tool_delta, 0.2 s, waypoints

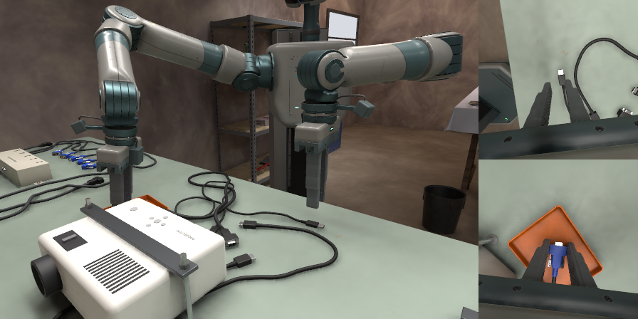R -286 316 635, -14 99 1, 5 0 100, 33. L 151 275 579, 0 100 1, -55 1 -83, 26. Camera 1137, -1 30 95, 100 4 0

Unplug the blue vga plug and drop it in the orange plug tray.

R500500500500500500467 L496508534499500501500
